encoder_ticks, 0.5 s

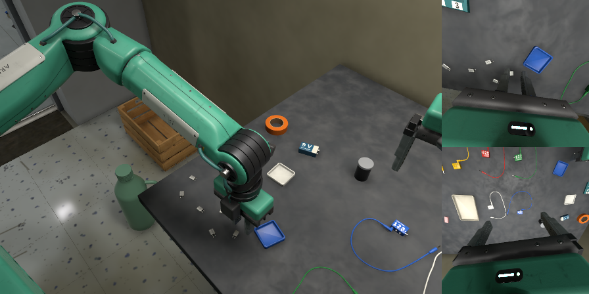R joints 123 54 -110 93 -71 97 -143, 591 -362 1073, 0 0 -100, 0 100 0, 110. L joints 98 4 -106 98 -84 73 86, 482 -95 837, 0 0 -100, -10 -99 0, 25. Torso joints 540. Camera 165 -330 1497, 51 45 -73, 62 -78 -5
3453,2666,801,3106,1244,3153,416,110,3166,2098,837,3163,1092,2882,3022,25,540

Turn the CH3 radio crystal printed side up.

3453,2666,801,3106,1244,3153,416,110,3165,2106,826,3188,1082,2871,3163,25,540
